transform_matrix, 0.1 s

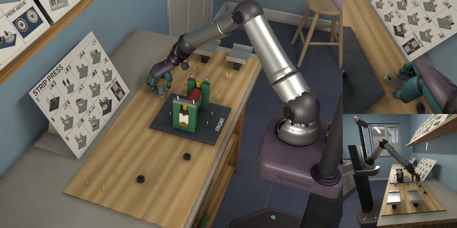R 636 -202 28, 0 0 -100, 86 50 0, 34, tips 15 22 125, 21 71 125, 4 72 125, -13 72 121, -27 74 109. Base. Camera 15 1202 1237, 28 -70 -66, -93 -38 0
matrix: -0.503 0.864 0.002 0.636 0.864 0.503 0.002 -0.202 0.000 0.003 -1.000 0.028; gripper: 0.034; thumb: 0.015 0.022 0.125; index: 0.021 0.071 0.125; middle: 0.004 0.072 0.125; ring: -0.013 0.072 0.121; little: -0.027 0.074 0.109
base: 0.000 0.000 0.000

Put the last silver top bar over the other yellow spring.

matrix: -0.503 0.864 0.003 0.635 0.864 0.503 0.001 -0.202 -0.001 0.003 -1.000 0.022; index: 0.021 0.072 0.126
